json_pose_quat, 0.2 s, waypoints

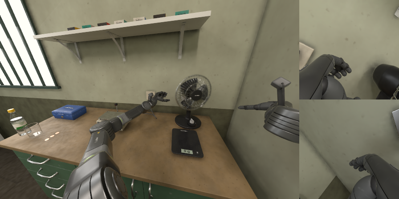R 657 174 300, 54 76 -36, 83 -55 10, 96, tips 15 -12 123, 21 106 124, 4 106 125, -13 107 122, -28 104 102. L 578 660 217, 94 -31 -17, -35 -86 -37, 58, tips 15 -10 124, 21 -83 125, 4 -84 125, -12 -84 122, -28 -86 109. Camera 69 83 506, 48 80 -37, 85 -53 -4
{"right": {"position": [0.657, 0.174, 0.300], "rotation": [0.229, -0.712, -0.416, -0.516], "gripper": 0.096, "thumb": [0.015, -0.012, 0.123], "index": [0.021, 0.106, 0.124], "middle": [0.004, 0.106, 0.125], "ring": [-0.013, 0.107, 0.122], "little": [-0.028, 0.104, 0.102]}, "left": {"position": [0.578, 0.660, 0.217], "rotation": [0.018, -0.717, 0.263, -0.646], "gripper": 0.058, "thumb": [0.015, -0.010, 0.124], "index": [0.021, -0.083, 0.125], "middle": [0.004, -0.084, 0.125], "ring": [-0.012, -0.084, 0.122], "little": [-0.028, -0.086, 0.109]}}

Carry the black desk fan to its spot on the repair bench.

{"right": {"position": [0.664, 0.174, 0.296], "rotation": [0.265, -0.686, -0.432, -0.522]}, "left": {"position": [0.593, 0.653, 0.195], "rotation": [0.032, -0.723, 0.210, -0.657], "little": [-0.027, -0.086, 0.109]}}
